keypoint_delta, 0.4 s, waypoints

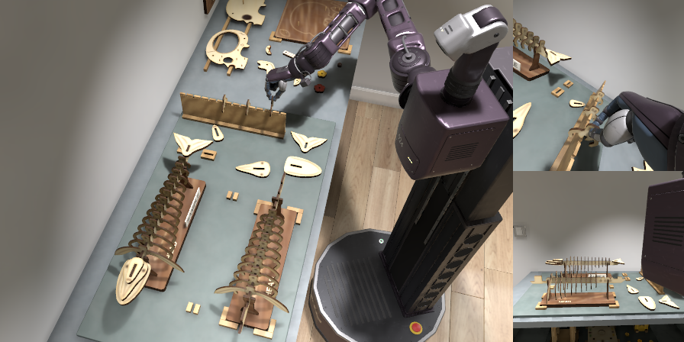R 52 1107 1070, -14 98 -14, -95 -9 31, 0, tips 13 33 104, 14 45 105, 5 36 59, -9 34 53, -17 33 48. Base. Camera 1289, 0 81 58, 100 0 0

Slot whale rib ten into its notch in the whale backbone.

R493451464510501497509501490t501510497i501490497m500500495r500500497l500501497 B500500500
